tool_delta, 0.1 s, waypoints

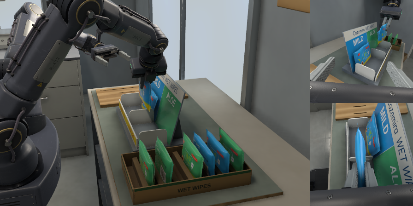R -40 401 1138, -14 81 57, 97 0 25, 13. L -169 409 1471, 66 19 -72, -74 0 -68, 110. Base. Camera 611, -1 38 92, 100 2 0

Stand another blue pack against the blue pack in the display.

R560499541500501500498 L500500500500500500500 B500500500
